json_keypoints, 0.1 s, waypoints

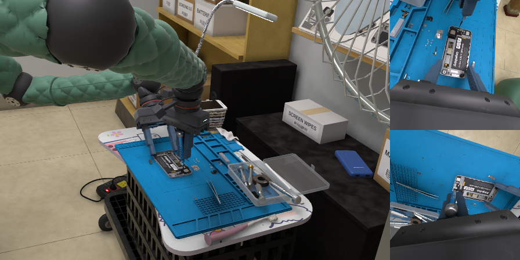R 772 -2 73, 0 0 -100, -72 69 0, 10. L 729 105 24, 22 -64 -74, -94 -34 1, 57. Base. Camera 645 -1005 618, 14 89 -43, 99 -12 6
{"right": {"points": [772.2, -2.3, 192.6, 783.1, -12.5, 72.6, 761.9, 8.0, 72.6]}, "left": {"points": [702.0, 181.3, 112.8, 692.7, 92.1, 24.4, 764.8, 117.8, 23.9]}, "base": [0.0, 0.0, 0.000]}

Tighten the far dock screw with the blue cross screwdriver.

{"right": {"points": [772.4, -2.3, 190.6, 779.9, -9.2, 70.6, 765.1, 4.6, 70.6]}, "left": {"points": [701.6, 181.3, 111.5, 692.3, 92.4, 22.7, 764.5, 118.2, 22.4]}, "base": [-0.3, 0.0, 0.000]}
